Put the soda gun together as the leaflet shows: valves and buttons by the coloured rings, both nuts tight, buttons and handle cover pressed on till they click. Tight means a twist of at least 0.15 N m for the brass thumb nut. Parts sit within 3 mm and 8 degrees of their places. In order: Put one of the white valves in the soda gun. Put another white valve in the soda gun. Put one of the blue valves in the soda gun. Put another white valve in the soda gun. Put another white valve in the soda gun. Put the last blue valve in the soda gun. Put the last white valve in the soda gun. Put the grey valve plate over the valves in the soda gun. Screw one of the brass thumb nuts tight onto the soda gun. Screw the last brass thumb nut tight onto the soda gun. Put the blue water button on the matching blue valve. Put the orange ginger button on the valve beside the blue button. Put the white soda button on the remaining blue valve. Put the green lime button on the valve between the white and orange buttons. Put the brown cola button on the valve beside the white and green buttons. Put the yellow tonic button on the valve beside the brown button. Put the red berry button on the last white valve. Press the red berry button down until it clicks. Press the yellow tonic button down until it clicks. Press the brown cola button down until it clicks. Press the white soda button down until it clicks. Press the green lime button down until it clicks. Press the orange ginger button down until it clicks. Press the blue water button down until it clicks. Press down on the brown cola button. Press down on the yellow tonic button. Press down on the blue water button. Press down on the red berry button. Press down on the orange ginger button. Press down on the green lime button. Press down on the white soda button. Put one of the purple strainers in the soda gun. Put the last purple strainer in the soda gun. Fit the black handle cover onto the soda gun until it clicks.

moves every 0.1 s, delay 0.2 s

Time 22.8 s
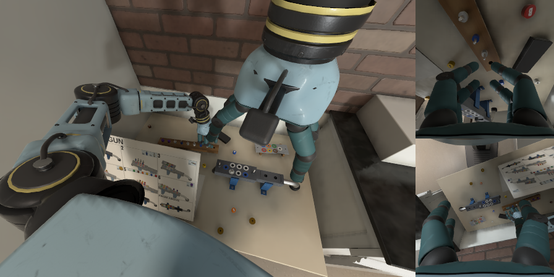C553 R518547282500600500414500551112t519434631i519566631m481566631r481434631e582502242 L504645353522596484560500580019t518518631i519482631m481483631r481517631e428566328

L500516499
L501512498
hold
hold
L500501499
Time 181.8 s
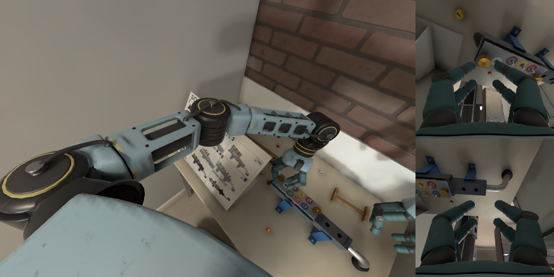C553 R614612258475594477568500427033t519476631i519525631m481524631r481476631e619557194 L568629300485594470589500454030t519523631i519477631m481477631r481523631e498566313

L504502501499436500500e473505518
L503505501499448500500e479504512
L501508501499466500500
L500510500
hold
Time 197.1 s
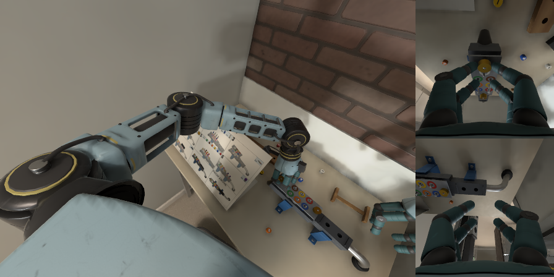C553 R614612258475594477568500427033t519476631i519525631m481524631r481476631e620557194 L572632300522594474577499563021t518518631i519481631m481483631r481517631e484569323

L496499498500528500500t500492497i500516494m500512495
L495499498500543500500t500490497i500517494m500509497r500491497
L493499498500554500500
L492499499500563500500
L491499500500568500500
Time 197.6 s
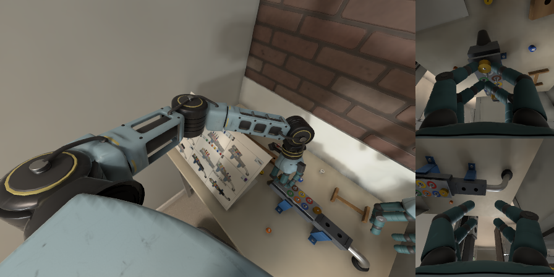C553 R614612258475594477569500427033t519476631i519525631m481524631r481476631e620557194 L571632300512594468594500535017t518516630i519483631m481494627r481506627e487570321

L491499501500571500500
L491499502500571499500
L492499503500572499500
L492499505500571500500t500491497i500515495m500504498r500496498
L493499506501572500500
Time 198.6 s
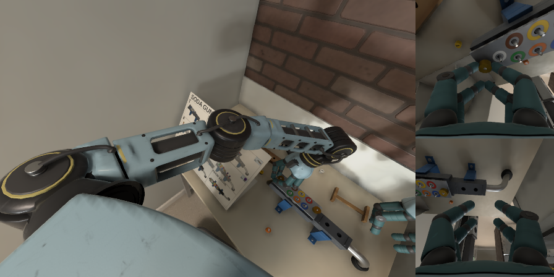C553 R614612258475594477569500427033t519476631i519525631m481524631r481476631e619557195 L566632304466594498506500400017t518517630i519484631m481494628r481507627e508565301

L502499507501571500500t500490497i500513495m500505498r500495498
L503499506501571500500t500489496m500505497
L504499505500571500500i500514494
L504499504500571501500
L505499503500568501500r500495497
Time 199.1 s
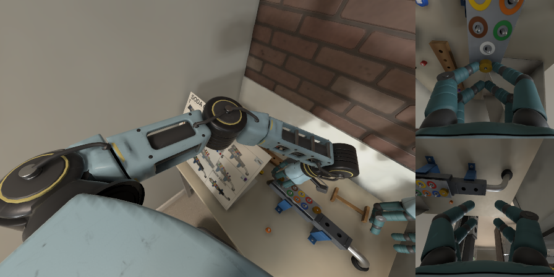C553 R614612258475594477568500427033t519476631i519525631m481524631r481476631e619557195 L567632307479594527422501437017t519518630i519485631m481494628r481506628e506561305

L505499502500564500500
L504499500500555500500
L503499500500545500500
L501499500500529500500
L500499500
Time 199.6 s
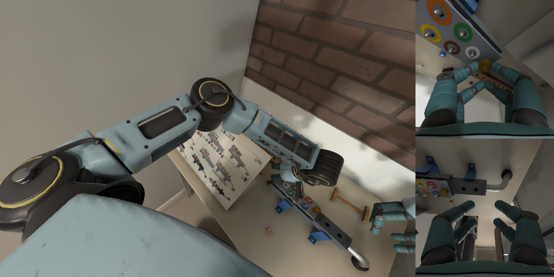C553 R614612258475594477568500427033t519476631i519525631m481524631r481476631e619557195 L570632308506594534402500518016t519516630i519484631m481494627r481506627e500555314

hold
L499499500499502499500
hold
hold
hold
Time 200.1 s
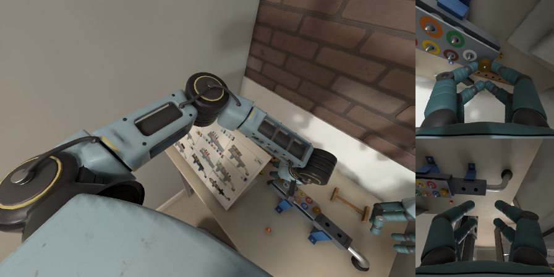C553 R614612258475594477568500427033t519476631i519525631m481524631r481476631e619557195 L571632307513594532407500537016t519516630i519484631m481494627r481506627e497554317

L499498500t500494498i501512495m500504498r500496498
L498496500500497500500t500498500i500504499m500501500r500499500
L497490501500485500500t500501500i500499500m500499500r500501500
L496485501500470500500t500503500i500497500m500497500r500503500
L494486500499452500500t500505500i500496500m500495500r500505500
L492491498499438500500t500505500i500496499m500489502r500511502
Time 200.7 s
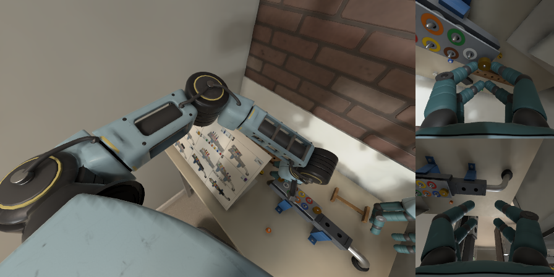C553 R614612258475594477568500427033t519476631i519525631m481524631r481476631e619557194 L571631308511594533405500531020t519517630i519481631m481493628r481507628e497553316

L491496497500429500500t500503501i500497500m500488503r500512503
L491499496500424500500t500502501i500498500m500490503r500510503
L491500495501422500500m500493502r500507502
L492500493500421500500
L493500492500421500500
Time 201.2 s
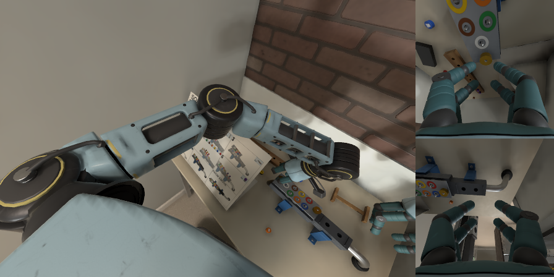C553 R614612258475594477569500427033t519476631i519525631m481524631r481476631e619557194 L568628307483594529414500449029t519522631i519478631m481480630r481520630e504556309

L494500491500421500500
L496500491500421500500
L498500491500421500500
L500500491500421500500
L501500492500421500500r500501500
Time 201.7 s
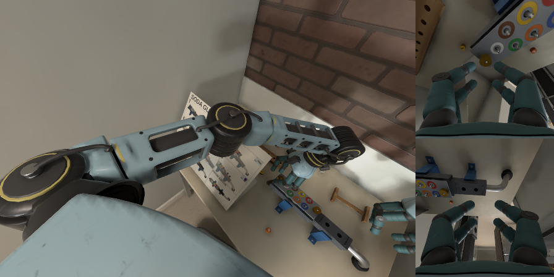C553 R614612258475594477569500427033t519476631i519525631m481524631r481476631e619557194 L566629304466594498503499400029t519523631i519477631m481478631r481522631e508562302

L503500494500421500500
L504499495500421500500
L505499496499421500500e464511535
L506499497499421500500e461511533
L506499499499423500500
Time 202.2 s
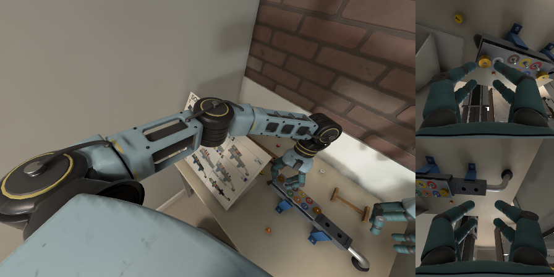C553 R614612258475594477568500427033t519476631i519525631m481524631r481476631e619557194 L567629300482594472583500445029t519523631i519477631m481477631r481523631e501564310

L506499500499427500500
L504502501498437499500
L503505501498449499500
L501509501498466499500
L500509500
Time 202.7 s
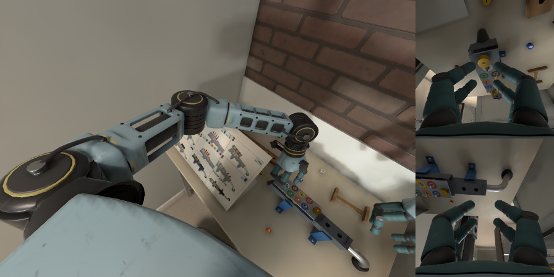C553 R614612258475594477568500427033t519476631i519525631m481524631r481476631e620557194 L571629300516594471588499547029t519523631i519477631m481477631r481523631e487567322

L499507500
hold
hold
hold
hold
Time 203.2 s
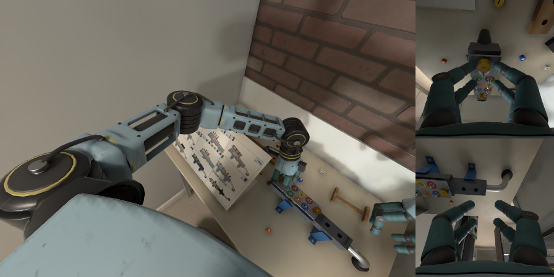C553 R614612258475594477568500427033t519476631i519525631m481524631r481476631e619557194 L572632300523594474576500565029t519523631i519477631m481477631r481523631e484569324

L498500499501501501500t500495500i500505500m500505500r500496500
L499500499501502501500
L499500499501503501500t500495500i500505500m500505500r500496500
L498500499500503500500t500496500i500504500m500504500r500496500
L498500499500504500500t500499500i500501500m500501500r500498500
L498500499500507500500t500496498i500507498m500506498r500495498
L497500499500517500500t500492497i500513495m500511496r500489496
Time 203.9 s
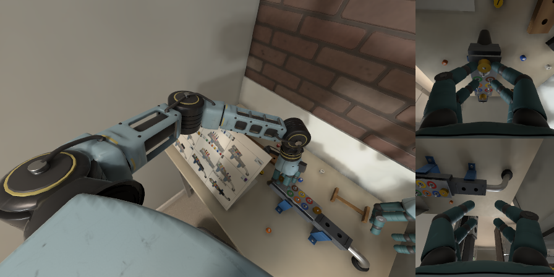C553 R614612258475594477569500427033t519476631i519525631m481524631r481476631e620557194 L572632300522594474577500564021t519518631i519481631m481482631r481519631e485568323

L496500498500529500500t500489496i500517494m500515494r500486495
L494499498500543500500t500493498i500511496m500506498r500494498
L493499498500555500500t499495498i500508497m500499500r500501500
L492499498500563500500t499496499i500507498m500496502r500504502
L491499499499568500500t500495498i500508497m500498500r500502500
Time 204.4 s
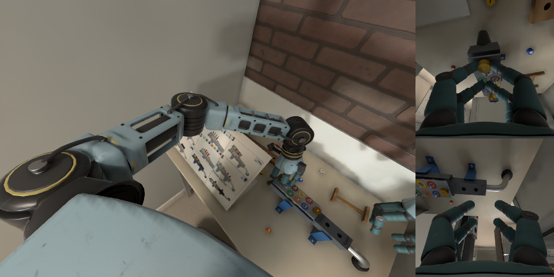C553 R614612258475594477569500427033t519476631i519525631m481524631r481476631e620557194 L571632300514594470591500542017t519516630i519483631m481494627r481508627e488569321

L491499500499570500500t500494498i500510497m500501500r500499500
L491499501499571500500t500493498i500512496m500504499r500496499
L491499503500571500500t500492497i500513495m500505498r500495498
L492499504500572500500t500491497i500514495m500505498r500495498
L493499505500571500500m500504498
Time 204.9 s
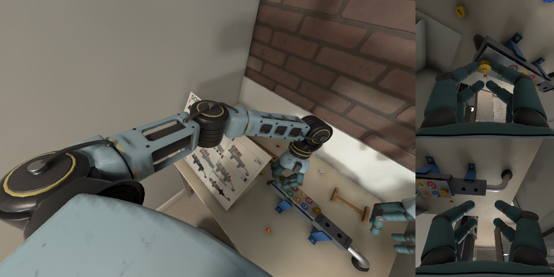C553 R614612258475594477569500427033t519476631i519525631m481524631r481476631e619557194 L568633300485594469590500456017t519516630i519483631m481493628r481509628e500567310

L494499505500557500500
L495499503500536500500
hold
hold
hold
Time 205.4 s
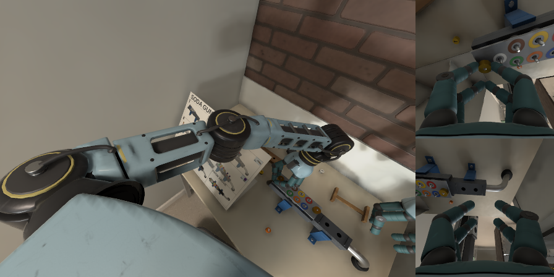C553 R614612258475594477569500427033t519476631i519525631m481524631r481476631e619557195 L566633303467594490528500404016t519516630i519484631m481494627r481508627e508565300

hold
hold
Rt500502500i500496499m500497499r500503499 L497499500t500495498i500507497m500502499r500498499
Rt500506499i500490498m500491498r500510498 Lt500501500i500501500m500499500r500499500
Rt500502499i500496499m500496499r500504499 Lt500502500i500498500m500498500r500502500
Rt500499501i500502501m500501501r500498501 Lt500504500i500496500m500496500r500505500
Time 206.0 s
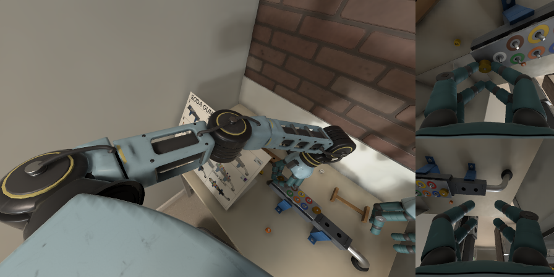C553 R614612258475594477569500427030t519477631i519523631m481523631r481477631e619557194 L565632303467594492522500403017t519517630i519484631m481494627r481508627e508565300

Rt500497501m500504501 Lt500505500i500494500m500490501r500509501
Lt499506500m500488503r500510503
Lt499502500m500489503r500509503
Lm500492502r500507502
Lm500495501r500505501
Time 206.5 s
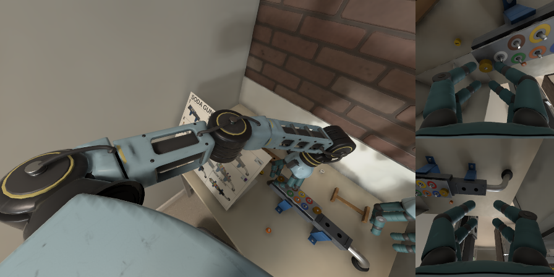C553 R614612258475594477568500427030t519477631i519523631m481522631r481477631e619557194 L566632303467594492523500403030t519524631i519478631m481484629r481516629e509565300

Lm500497501
Lm500498501r500502501
Lt500500501
L498494499
L498486499
L498474497
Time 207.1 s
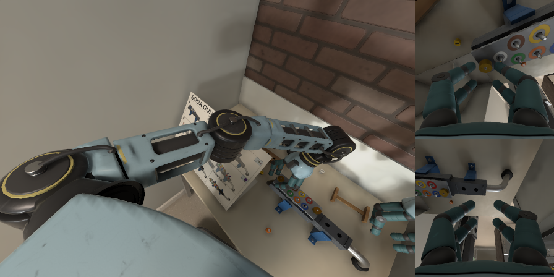C553 R614612258475594477568500427030t519477631i519523632m481523631r481477631e619557194 L566632303467594492523500403030t518523631i519477631m481477631r481523631e509565300

L497463493
L497454483
L497446470
L486447459
Re500501501 L467451454e480472527
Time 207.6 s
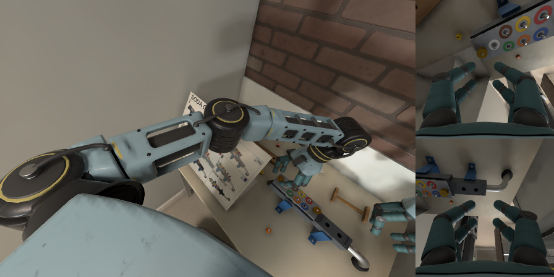C553 R614612258475594477568500427030t519477631i519523632m481523631r481477631e619557194 L566621300467594492523500403030t518523631i519477631m481477631r481523631e507560303

L445463456e467472539
L425477464500500501500e454469545
L413489472e448477544
L407496477
L408498485
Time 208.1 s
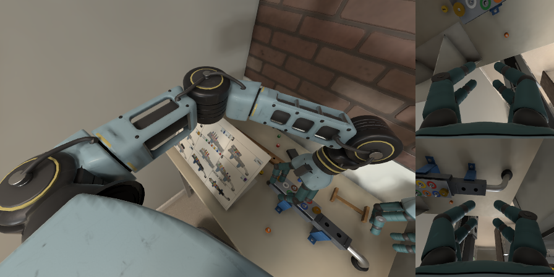C553 R614612258475594477568500427030t519477631i519523632m481523631r481477631e619557195 L550606285468595494522501403030t518523631i519477631m481477631r481523631e498549315

L414499494
L425500507
L439500519
L455500526
L469500527
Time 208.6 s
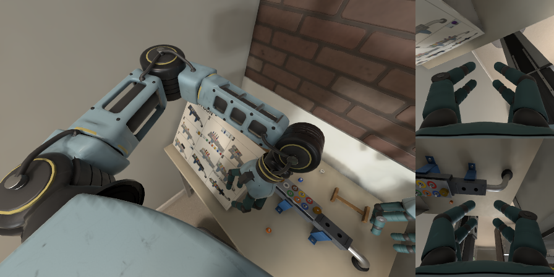C553 R614612258475594477568500427030t519477631i519523632m481523631r481477631e620557194 L518605282468595493523501403030t518523631i519477631m481477631r481523631e476545329

R497500501500497500500 L481500521
R495501502500492500500
R492502505500484500500 L495500505
R490502508500476499500
R487503510500468499500e502501523
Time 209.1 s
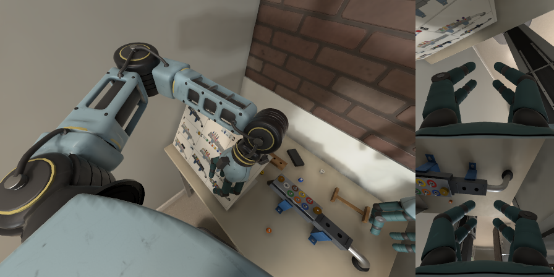C553 R614612258476594476572500430030t519477631i519523632m481523631r481477631e620558195 L509605290467594493523500403030t518523631i519477631m481477631r481523631e462545333

R486503512500460499500
R485504514500452500500 L498500500
R485504515500446500500
R486504515500443500500
R487504516500441500500
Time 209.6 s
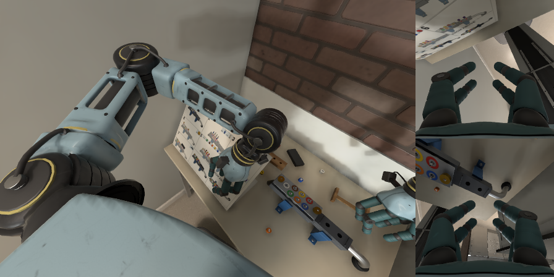C553 R610614262488594468594500465030t519477631i519523632m481523631r481477631e620559203 L508605290466594493523501403030t518523631i519477631m481477631r481523631e461545333

R487503516500440500500
R488503517500440500500
R488503517500439500500e499498513
R488503517501439500500
R487503518501439500500
